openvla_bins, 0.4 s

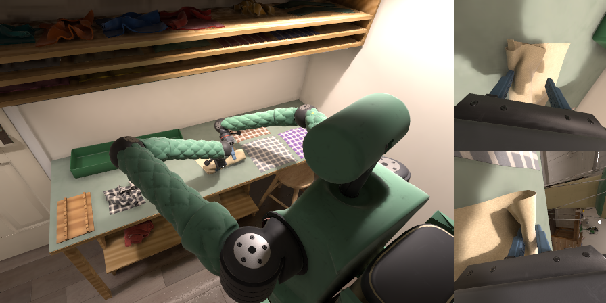R 36 39 1450, 33 93 -14, 29 -25 -93, 21. L -71 71 1414, -24 38 89, -38 -89 27, 66. Base. Camera 1045, 4 -74 -68

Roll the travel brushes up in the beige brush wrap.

127 128 130 128 128 128 48 128 127 127 126 129 127 152 128 128 128
